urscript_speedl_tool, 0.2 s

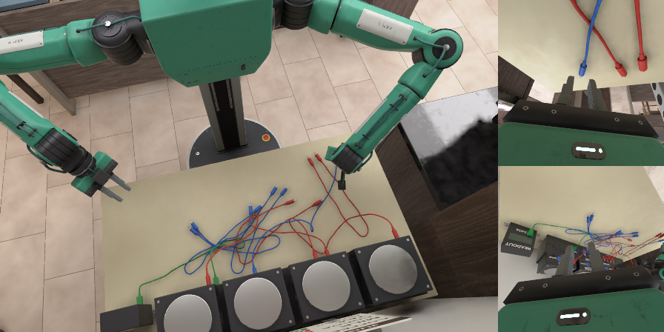R -397 839 293, 43 87 -25, 51 0 86, 26. L 287 1052 499, 15 87 47, -95 0 30, 26. Base. Camera 1098, -4 91 40, 100 4 0

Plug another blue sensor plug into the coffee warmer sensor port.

speedl(in_tool([-0.001, -0.001, 0.001, 0.00, 0.00, 0.00]), a=5) # right
rq_move(194) # right
speedl(in_tool([0.058, -0.002, 0.098, 0.00, 0.00, 0.00]), a=5) # left
rq_move(195) # left
set_base([0.000, 0.000, 0.00])
